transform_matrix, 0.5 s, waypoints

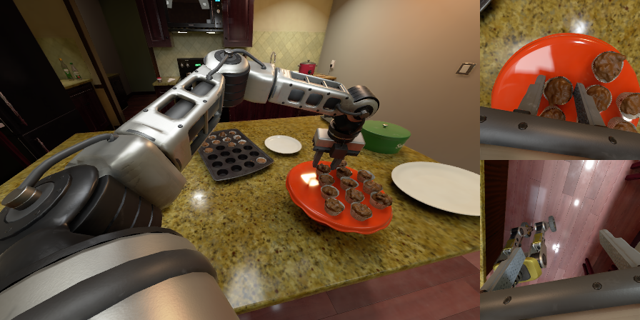R 299 -356 396, 0 0 -100, 0 -100 0, 110. L 564 200 135, 20 15 -97, 58 -81 -1, 43. Base. Head 49 35. Camera 97 66 441, 53 62 -58, 76 -65 0
right matrix: 1.000 0.000 0.001 0.299 0.000 -1.000 0.000 -0.356 0.001 0.000 -1.000 0.396; gripper: 0.110
left matrix: 0.790 0.581 0.196 0.564 0.562 -0.814 0.147 0.200 0.245 -0.006 -0.970 0.135; gripper: 0.043
base: 0.000 0.000 0.000
head: 0.861 0.619

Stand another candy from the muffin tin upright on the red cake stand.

right matrix: 1.000 0.000 0.000 0.300 0.000 -1.000 0.000 -0.356 0.000 0.000 -1.000 0.396
left matrix: 0.790 0.581 0.196 0.564 0.562 -0.814 0.147 0.200 0.245 -0.006 -0.969 0.135; gripper: 0.050
